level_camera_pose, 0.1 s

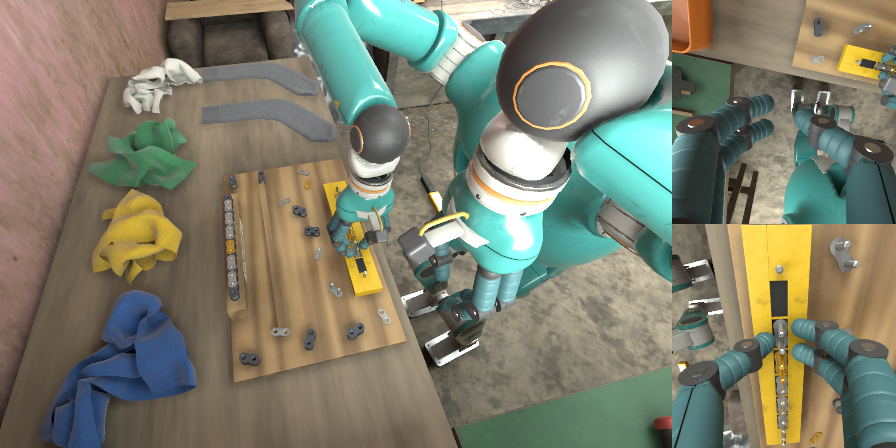R 38 501 342, -8 100 -2, -96 -8 -26, 13, tips 0 -16 146, 12 14 147, -12 14 147. L 125 326 172, 0 100 0, -38 0 93, 16, tips 0 17 145, 12 -16 147, -12 -16 147. Base. Camera 550, 0 79 61, 100 -1 0
R510625336492600498404492474013t500500500i500500500m500500500 L531581293500600500462500593016t500500500i500500500m500500500 B500500500

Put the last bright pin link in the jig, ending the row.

R510623335492600498404492473014t500499500i500501500m500501500 Lt500501500i500500499m500500499
